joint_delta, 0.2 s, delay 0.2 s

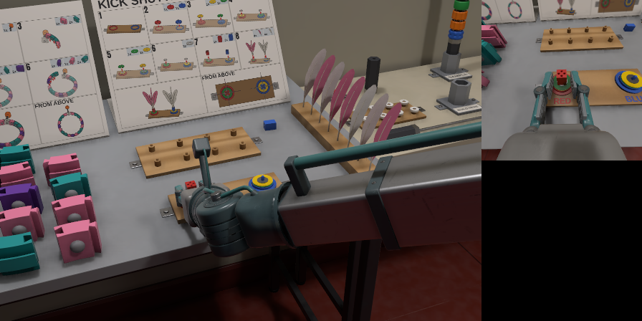R joints -47 66 111 98 -83 -43 -78, 679 444 40, 93 0 -38, 0 -100 0, 31. Torso joints 691. Base. Camera -84 603 585, 81 -26 -53, -33 -94 -3

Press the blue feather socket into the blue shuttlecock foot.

R500505499499504499494501 B500500500
